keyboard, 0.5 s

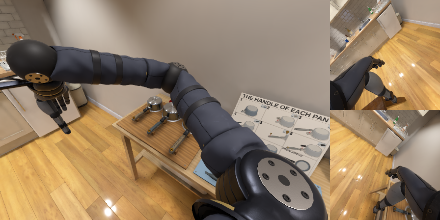R -315 276 312, 0 100 0, -72 0 70, 96, tips 15 -12 123, 21 106 124, 4 106 125, -13 107 122, -28 104 102. L -552 329 -49, 0 100 0, 72 0 -70, 96, tips 15 12 123, 21 -106 124, 4 -106 125, -13 -107 122, -28 -104 102. Base. Head -46 37. Camera 1447, 0 60 80, 100 0 0

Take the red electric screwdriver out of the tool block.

R> d1 L> w1 B 96 -12 -15.0
